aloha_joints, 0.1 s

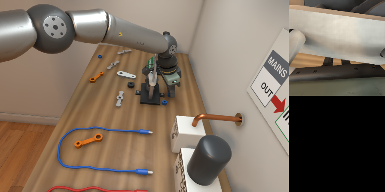R joints 4 83 -26 32 21 53 20, 809 -166 18, 24 -16 -96, 56 83 0, 19. Torso joints 586. Base. Camera 252 -438 493, 62 45 -64, 66 -75 10
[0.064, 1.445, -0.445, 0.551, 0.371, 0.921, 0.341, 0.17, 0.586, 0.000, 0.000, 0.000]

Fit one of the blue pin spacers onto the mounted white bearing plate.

[0.057, 1.400, -0.444, 0.589, 0.367, 0.930, 0.333, 0.00, 0.586, 0.000, 0.000, 0.000]
